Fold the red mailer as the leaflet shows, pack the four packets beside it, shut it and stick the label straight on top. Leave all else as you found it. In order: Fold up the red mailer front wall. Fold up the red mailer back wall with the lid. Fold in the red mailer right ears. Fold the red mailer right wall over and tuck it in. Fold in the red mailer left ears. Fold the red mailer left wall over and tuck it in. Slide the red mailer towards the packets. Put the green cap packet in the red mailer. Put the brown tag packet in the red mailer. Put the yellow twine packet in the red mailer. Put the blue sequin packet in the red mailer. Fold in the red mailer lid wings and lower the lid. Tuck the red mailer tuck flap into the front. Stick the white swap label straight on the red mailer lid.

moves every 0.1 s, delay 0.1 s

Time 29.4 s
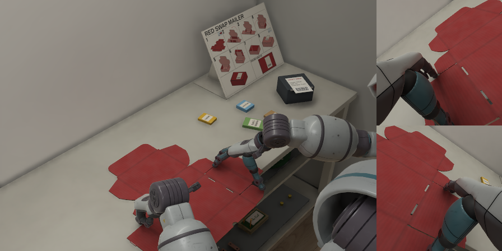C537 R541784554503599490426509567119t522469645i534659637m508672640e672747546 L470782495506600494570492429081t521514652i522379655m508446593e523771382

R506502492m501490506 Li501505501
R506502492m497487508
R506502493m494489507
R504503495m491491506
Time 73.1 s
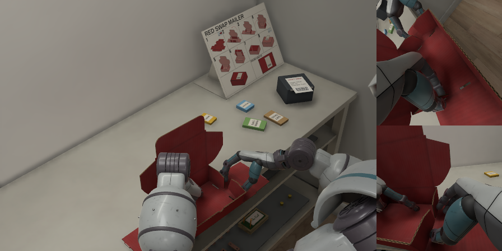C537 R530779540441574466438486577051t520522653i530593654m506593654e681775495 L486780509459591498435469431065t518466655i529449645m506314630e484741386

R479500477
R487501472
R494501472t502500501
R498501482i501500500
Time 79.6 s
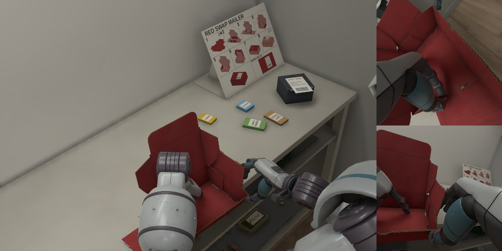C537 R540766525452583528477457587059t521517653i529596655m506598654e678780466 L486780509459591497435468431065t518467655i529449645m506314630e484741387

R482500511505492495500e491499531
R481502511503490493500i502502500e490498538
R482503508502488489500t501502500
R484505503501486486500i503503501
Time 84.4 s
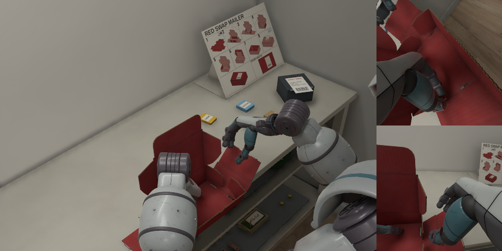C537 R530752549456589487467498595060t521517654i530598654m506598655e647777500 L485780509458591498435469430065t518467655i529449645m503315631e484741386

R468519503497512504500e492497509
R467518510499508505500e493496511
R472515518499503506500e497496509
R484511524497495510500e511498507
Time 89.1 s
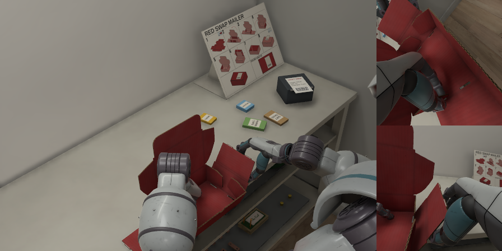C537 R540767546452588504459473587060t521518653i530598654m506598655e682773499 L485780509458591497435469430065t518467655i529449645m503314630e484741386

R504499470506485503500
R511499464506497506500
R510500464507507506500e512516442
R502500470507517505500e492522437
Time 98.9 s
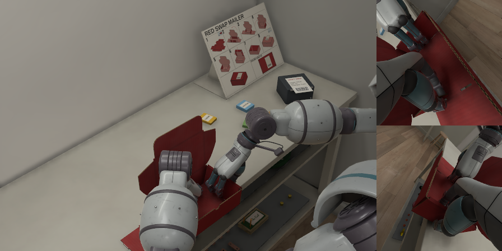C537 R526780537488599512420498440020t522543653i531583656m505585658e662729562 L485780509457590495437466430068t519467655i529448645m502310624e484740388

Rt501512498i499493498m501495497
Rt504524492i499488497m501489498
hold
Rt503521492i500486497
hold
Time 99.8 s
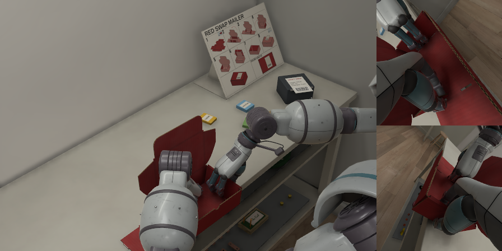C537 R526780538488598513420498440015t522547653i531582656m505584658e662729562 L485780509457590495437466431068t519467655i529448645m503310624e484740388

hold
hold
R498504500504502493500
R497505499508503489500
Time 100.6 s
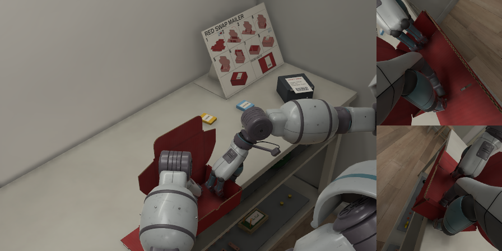C537 R526780538495598518419507442014t522546653i531580656m505582658e658729563 L485780509457590495437466430068t519467655i529448645m502310624e484740388

R502502502496500504500
hold
R499502501
hold
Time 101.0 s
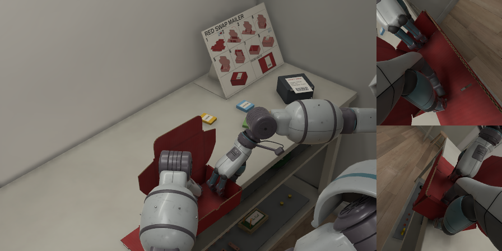C537 R526780538489599513420498441013t522548652i531580656m505582658e662729562 L485780509457590495437466431068t519467655i529448645m503310624e484740388

hold
Rt503520493i499486496m501488497
Rt503522492m501486495
hold
hold
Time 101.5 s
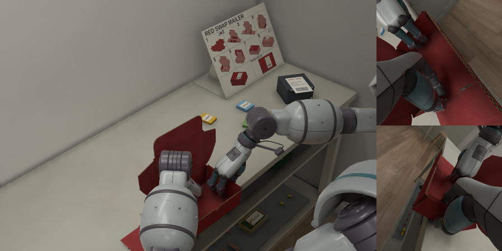C537 R526780538489599513420499441009t523549652i531577655m505580658e662729562 L485780509457590495437466431068t519467655i529448645m503310624e484740388

Rt503520492
hold
Ri499490497
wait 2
R497503498504501494500
R495504498508502490500
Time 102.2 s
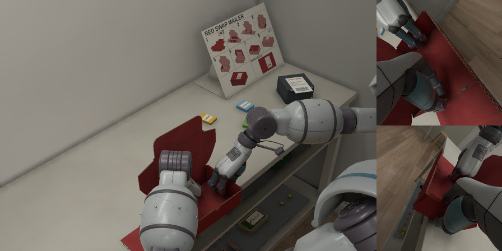C537 R527780538489599513420499441004t522550652i530574655m506577657e662729562 L485780509457590495437466431068t519467655i529448645m503310624e484740388

R496503498505502494500
R498502500499500501500
R500502501495499506500i500492497
R500501502494499507500m500491497
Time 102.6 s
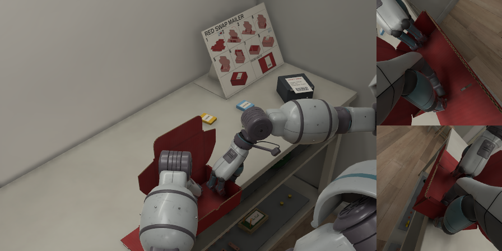C537 R526780538496598518419508442005t522549652i530573655m506576656e658729563 L485780509457590495437466431068t519467655i529448645m502310624e484740388

R500501501496499505500
Ri499491497m501490496
R498501500499500501500
hold
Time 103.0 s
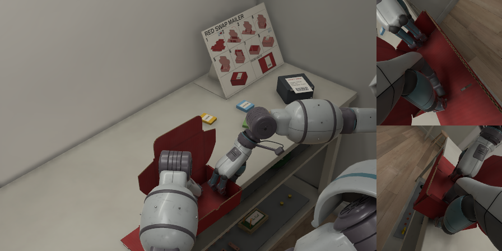C537 R527780538489599513420499440004t522550652i530574655m505577657e662729562 L485780509457590495437466431068t519467655i529448645m503310624e484740388

hold
Rt502510497i500495499m500495498
Rt500499500i501500500m499500500
Ri500501500m500501500
R498501500
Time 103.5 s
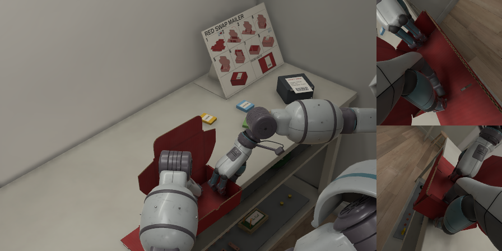C537 R527780538489599512420499440007t522548653i530574655m505577657e662729562 L485780509457590495437466431068t519467655i529448645m503310624e484740388

Rt500500499i499501500m501501500
Ri500501500m500501500
Rt501499500i500502500m500502500
Rt501500500
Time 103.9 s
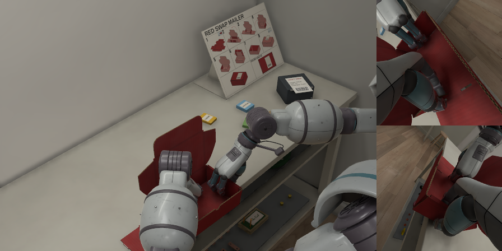C537 R526780538489599512420498440011t521546652i529576655m506579657e662729562 L485780509457590495437466431068t519467655i529448645m503310624e484740388

Ri500501500
R499501501i500499500
R499492501499499497500i500498500
R498477502498498491500
R496464503496497487500
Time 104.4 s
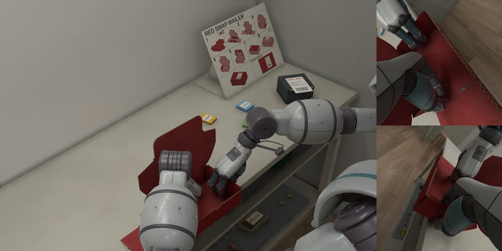C537 R527779538490599512420499440012t522546652i529576655m506580657e662729562 L485780509457590495437466431068t519467655i529448645m503310624e484740388

R496461503496496485500
R498466503499496485500
R500475503505497484500e465477512
R502489503508498487500t500498500m500499499
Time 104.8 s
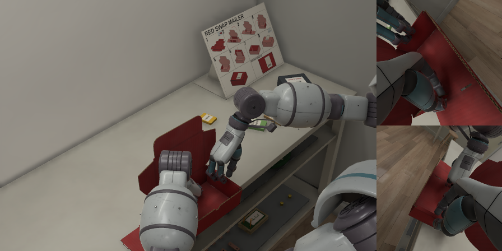C537 R527764538507599509424511436011t522546652i529575655m506580657e650722567 L485780509457590495437466431068t519467655i529448645m503310624e484740388

R500501502t499496501m500497499
R500511501m500497498
R500513502500500499500t499497501m500497499
R501514502t500498500m500499499
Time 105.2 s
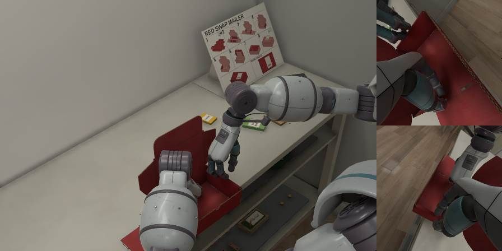C537 R528762539518597516427524436012t522543653i529575655m506577655e643718569 L485780509457590495437466431068t519467655i529448645m503310624e484740388

R501517503
R502521504i501501500
R503524505m499504503
R504524505i501504501m499506504
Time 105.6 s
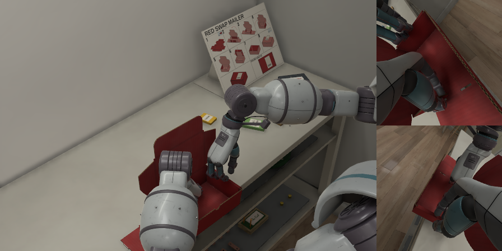C537 R527764538517597516427523436009t522541653i530571653m506571651e643719568 L485780509457590495437466430068t519467655i529448645m502309623e484740388

R505523506i501506502m499508505
Ri501508503m499510506
Ri501509504m499511507
Ri501510504m499512507
R505519507i501511504m499514508 L497513499490501503500t499490498i500507496m504505506
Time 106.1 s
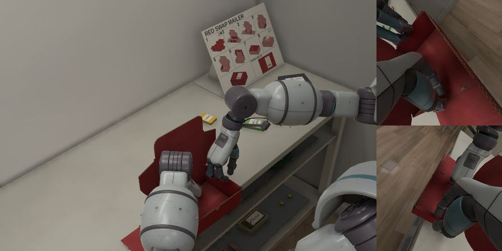C537 R527765538516597515427522436008t522541653i530570652m506569650e643720568 L485780509457590495437466430068t519467655i529448645m502309623e484741388

R505506507i501512504m499515508 L495508498496503489500t500497500i500502499m502503503
R504494506499500498500i501513504m499516509 L492501497503504475500t500501500i500499500m501500500
R501497503495500504500m499515508 L490496497504503479500
R497507499491501510500i500499499 L492494498501501491500t500501500i500498501m498497497
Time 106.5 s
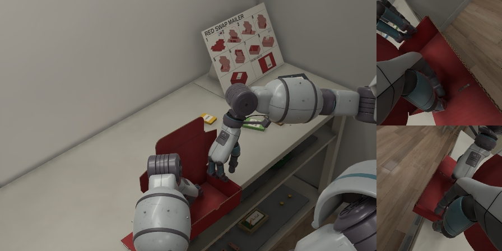C537 R528763539517597515427523435017t522541653i530581656m506576655e644719569 L485781508473596499430480432067t519468656i529449645m504312626e484741385

R499524498492501509500i499494498m500501500 L497495498i500498501
R501534499496501504500i499493498m501491496 L498493497500498500500t500501499i499488504m500536525
R500541499501501499500m501489495 L499481493505488497500t501503498i497478507m503602522
R498539498503501496500e495509495 L501467488511476493500t502505498i496473508m505622491
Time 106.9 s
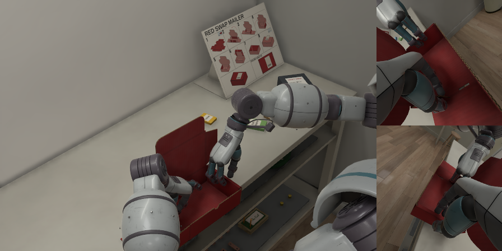C537 R527770538508600506425509435019t522541653i530578655m505583658e650724566 L484778508482598501428487431069t519469655i529444647m502315630e484740384

R499528498503500497500 L504460483515470491500t502507498i495475505m505592462
R501517499i500499500 L506464479515470491500t501509499i495480502m504539457
R502512500 L504474477512470487500t500510500i496483501m502511474
R502515501 L500485476509469482500t500511500i498486500m501506483
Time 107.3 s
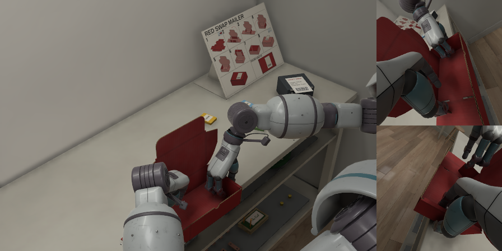C537 R526781538511599508425514435014t522541653i530574654m506576655e648727565 L485764502490599512458507410029t521476653i523413654m508440613e488742367

R502515502 L495495476507467478500t500507500i499490500m500502493e531515459
R503515502i501503501 L493500476506467476500m500501497e534517463
Ri501504501 L493503475505468475500m500501497e537518467
Ri501505502 L493504475504469475500
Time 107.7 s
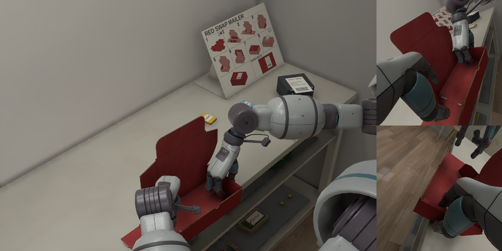C537 R526781537510599507425512435012t522540653i530572653m506574654e649727564 L485759493510597522505522403044t521486653i521399655m508445598e499747350

Ri501506502m499502501 L494506475504469475500m500501497
L494510476505469476500m500500497
Rt499502500i500507503m499503501 L495518479506472480500
Ri500507503 L496526484506476485500
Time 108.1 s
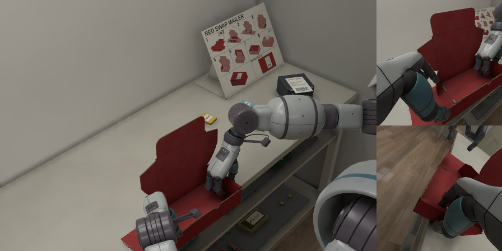C537 R526781537509599507425512435013t522540653i530572653m506574654e649727564 L483760483530588537552517417044t521487653i521398655m508446595e515754339

Ri500508503 L497537488507479489500e565528495
L497543491508481492500
Ri500509503m500502501 L499534495505488496500
L500516499502495499500
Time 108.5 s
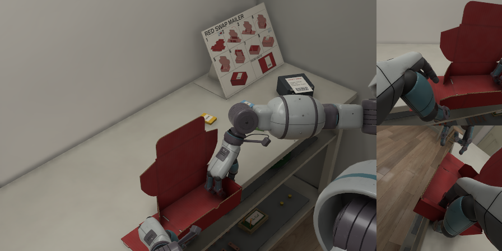C537 R526781537510599507425512435013t521540654i530572654m505575654e649727564 L482772478531577555578513438044t521487653i521398655m508445593e539765335

Ri501510503
Ri501510503m501502501
Ri501511503 L499502502499500500500
hold
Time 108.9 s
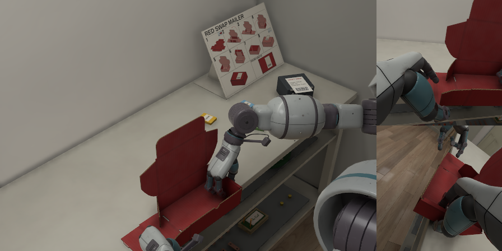C537 R526781537510599507425512435013t521541654i530573654m506575654e649727564 L482775477529576558580514442044t521487653i521398655m508445593e545766335

Ri500512503
Ri500501501m500497500 L497501507500497500500
Rt500501500i500498501m500495500 L492501516500492500500
Ri500497501 L488502525500490500500
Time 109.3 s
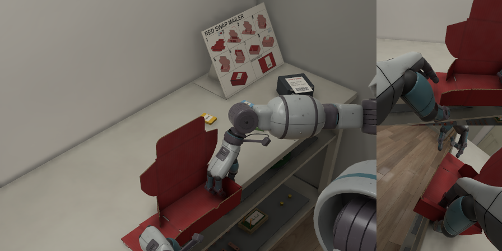C537 R526781537510599507425512435012t521540654i530572654m506575654e649727564 L481775479527576559582514444044t521487653i521398655m508445593e546769340

Ri500497501m500495500 L486502529500492500500
Ri500496500m500495500 L489502533500499500500
Ri500495500m500495500 L494502536499509500500
Rt501504499i500497500m500498500 L503502539499518500500t501499500
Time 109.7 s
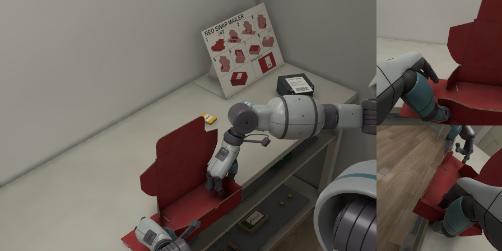C537 R525781537509599507425512435010t521539654i530569655m506569655e648727564 L477776489523576561586514451045t520487653i521398655m508445593e546773350

Rt501514496i500494497m500498498 L513502539499524500500
Rt503525492i500488494m500495496 L521502535500522499500t502499500
Rt504532488i499484492m500493495 L525502529500513499500
Rm500493497 L528502524
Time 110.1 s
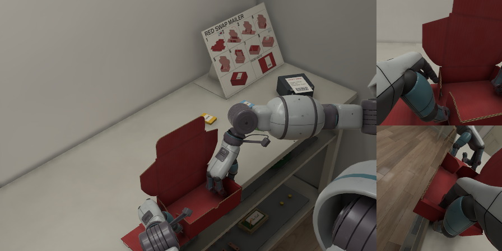C537 R526781537510599507425512436005t521541653i530565653m506567653e649727564 L482776503539577551569513429045t520487653i521398654m508445593e527768357

L529502521i501500500
L523502516
L512502509
L494501496498498500500
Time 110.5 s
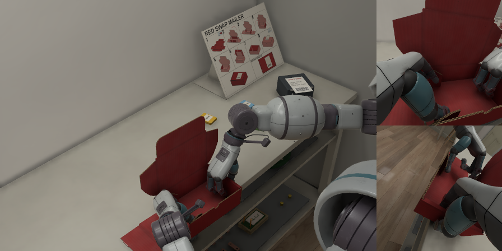C537 R526782537510599507425513435003t520542653i528565653m506567653e648727564 L493777510541576550566512426043t521485653i521399654m508445593e530771363

L476500481495495500500i500499500e496497491
L463498470492492501500
L460496466491490501500i500498500
L462492465491490502500i500499500
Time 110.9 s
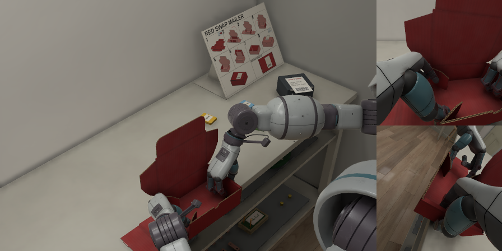C537 R526782537510599508425513435003t520542653i528565653m506567653e648727564 L486776504538579548570509430043t522486653i522398654m508445593e529770360

L466488464491490502500t499501500
L468483463491490502500
L469480463491490501500
L476484471492492501500
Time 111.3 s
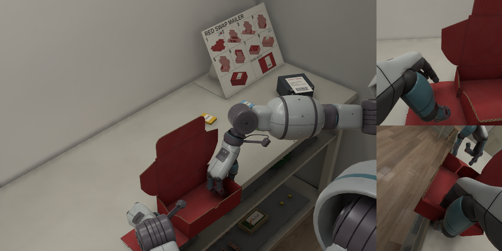C537 R526782537510599508425513435003t520542653i528565653m506567653e648727564 L471772489529585543580503440044t522486653i522397654m508445593e524766353

L487492486
L496499498498499500500
hold
hold
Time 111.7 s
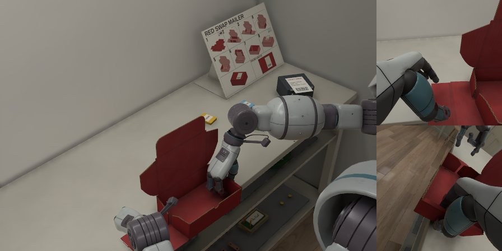C537 R526782537510599508425513435003t520542653i528565653m506567653e648727564 L465767481526588539584500445045t521486653i522397654m508445593e520763350

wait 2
L500502501
hold
L499502502
L499502502
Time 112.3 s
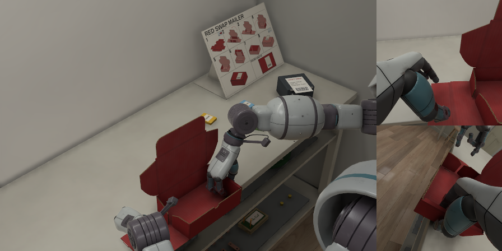C537 R526782537510599508425513435003t520542653i528565653m506567653e648727564 L465767481526588539584500445045t521486653i522397654m508445593e520763350

hold
hold
hold
Lt500503501i500496501m500500505
Lt500511501i503487501m499496524
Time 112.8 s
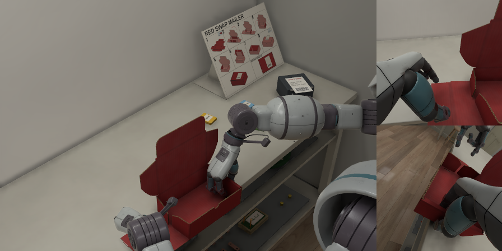C537 R526782537510599508425513435003t520542653i528565653m506567653e648727564 L465768481526588539584500445045t521486653i522397654m508445593e520763350

Lt500520500i506483501m498470550
Lt501520499i507478498m498442553
Lt500517498i506485498m499431535
hold
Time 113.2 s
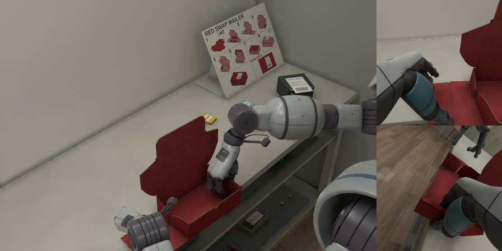C537 R526782537510599508425513435003t520542653i528565653m506567653e648727564 L465768481526588539584500445096t522507653i528375655m506407650e520763350

Lm500476501
Lm500492500
hold
L501502499499498501500t500494501i500502500m500503500
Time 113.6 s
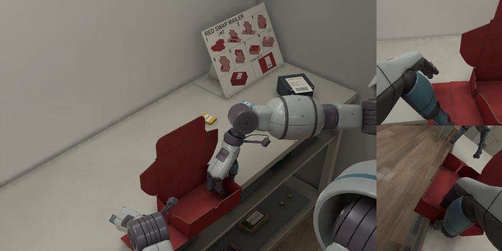C537 R526782537510599508425513435003t520542653i528565653m506567653e648727564 L465768481526588539584500445119t521514652i530370654m506370655e520763350

L511505488499491509500t500491501i500505501m500507500
L522509475498484518500t500488501i500508501m500510500
L526511469498480523500t500489500i500509500m500511500
L520512470498479524500t500489500i500510500m500511500
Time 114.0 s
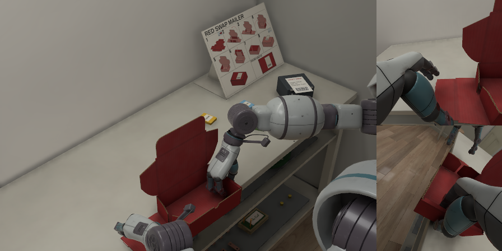C537 R526782537510599508425513435003t520542653i528565653m506567653e648727564 L470770473501592540591516461101t522501653i530379655m506380655e538768343

L506517476498478524500t500489500i500510500m500511500
L493521482498478524500t500489500i500510500m500511500
L491516490498485517500t500489500i500511500m500511500
Lt500495500i500511500m500511500
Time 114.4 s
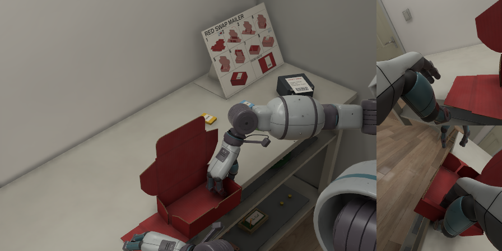C537 R526782537510599508425513435003t520542653i528565653m506567653e648727564 L469775465466587535590542484078t522489653i530390655m506392655e563774345

Lt500497500i500505500m500505500
Lt500498500i500505500m500504500
Lt500497500i500504500
Lt500499500i500502500
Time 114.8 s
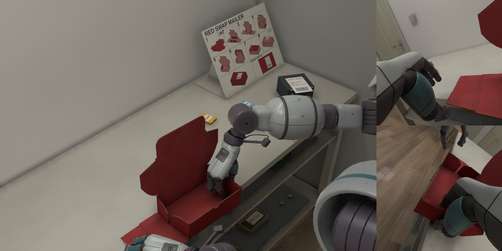C537 R526782537510599508425513435003t520542653i528565653m506567653e648727564 L468776464462586534588545486065t522485653i530399655m506400655e569776347

Lt500490499i500507499m500505499
L498507503t500499500i500501500m500501500
L495518506
L491523510
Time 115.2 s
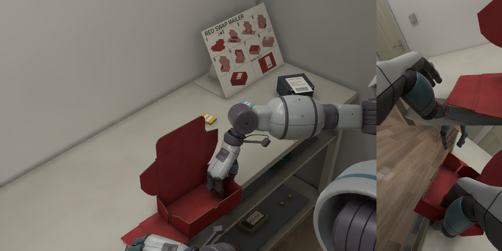C537 R526782537510599508425513435003t520542653i528565653m506567653e648727564 L468778465462586533588544486056t522479653i530404654m506403654e569776348

L486518515
L486504517
L490489514
L495477510501501498500
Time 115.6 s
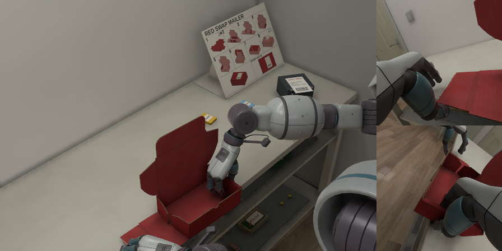C537 R526782537510599508425513435003t520542653i528565653m506567653e648727564 L463782470462586533588544486060t521483653i530402655m506402655e567778353

L498473508503503495500e475497501
L501473510505505492500
L504476513505506490500
L508480517505507490500t501499500
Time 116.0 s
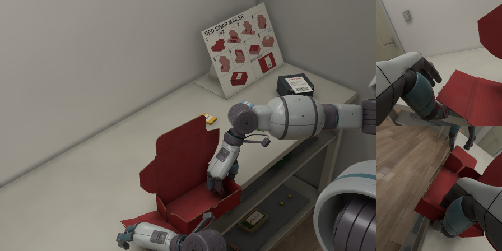C537 R526781537510599508425513435003t520542653i528565653m506566653e648727564 L463772473470587539591538484060t521483653i530402655m506402655e559777354

L511485521505508490500
L514493525503511491500
L517500529500516493500
L520504530498523497500t503499500
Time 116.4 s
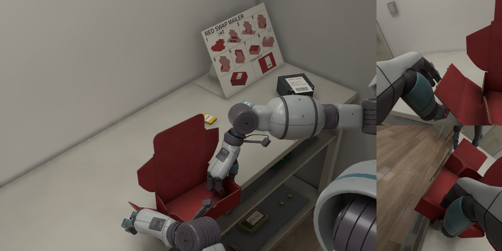C537 R526781537510599508425513436003t520542653i528565653m506566653e648727564 L469766482487588546592528473060t520482653i530402655m506402655e550776357

L524503528496531501500e446474474
L528501518497531504500e450470466
L530499502501522505500t503500501e479478463
L534500490505510505500t502501501e519495467
